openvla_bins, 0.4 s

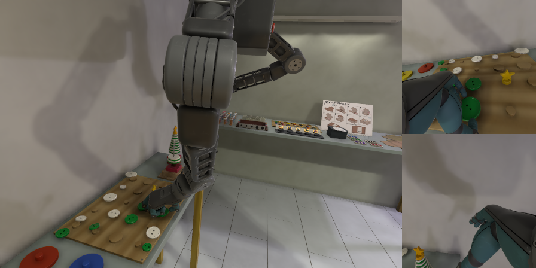R -44 -145 1164, -49 85 -17, -84 -42 34, 96, tips 15 -12 123, 21 106 124, 4 106 125, -13 107 122. L -134 260 711, -11 79 60, 99 2 16, 32, tips 15 -14 110, 16 -79 111, 7 -44 74, -10 -40 66. Base. Camera 479, 7 -95 -30

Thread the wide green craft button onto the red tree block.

128 128 128 128 128 128 255 128 128 128 128 128 128 128 128 128 128 128 128 128 131 129 128 128 128 61 129 125 128 129 132 127 127 128 129 127 128 128 128 128 128
